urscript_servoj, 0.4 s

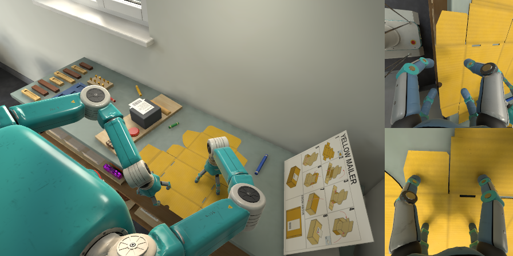R joints 66 37 -76 71 -103 74 90, 528 -206 813, 1 0 -100, -73 68 0, 126, tips 0 -72 123, 73 0 123, 0 72 123, -72 0 124. L joints 88 5 -95 100 62 -79 -15, 322 -66 860, 32 0 -95, 67 71 22, 76, tips 0 45 123, 45 0 123, 0 -45 123, -45 0 123. Torso joints 476. Base. Camera -2 -419 1699, 59 37 -72, 56 -83 3
servoj([1.1482, 0.6473, -1.3266, 1.2467, -1.7890, 1.2882, 1.5781]) # right
rq_move(0) # right
set_thumb([0.000, -0.072, 0.123]) # right
set_index([0.073, 0.000, 0.123]) # right
set_middle([0.000, 0.072, 0.123]) # right
set_ring([-0.072, 0.000, 0.124]) # right
servoj([1.5300, 0.0854, -1.6620, 1.7527, 1.0824, -1.3772, -0.2667]) # left
rq_move(101) # left
set_thumb([0.000, 0.045, 0.123]) # left
set_index([0.045, 0.000, 0.123]) # left
set_middle([0.000, -0.045, 0.123]) # left
set_ring([-0.045, 0.000, 0.123]) # left
set_torso([0.476])
set_base([0.000, 0.000, 0.0000])

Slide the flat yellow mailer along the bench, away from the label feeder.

servoj([1.1635, 0.6554, -1.3203, 1.2528, -1.7776, 1.3095, 1.6002]) # right
set_thumb([0.000, -0.071, 0.124]) # right
set_index([0.071, 0.000, 0.124]) # right
set_middle([0.000, 0.070, 0.124]) # right
set_ring([-0.069, 0.000, 0.125]) # right
servoj([1.4951, 0.0215, -1.7701, 1.7552, 0.9172, -1.3966, -0.1436]) # left
set_thumb([0.000, 0.044, 0.123]) # left
set_index([0.044, 0.000, 0.124]) # left
set_middle([0.000, -0.044, 0.124]) # left
set_ring([-0.044, 0.000, 0.124]) # left
set_base([0.000, 0.000, 0.0004])
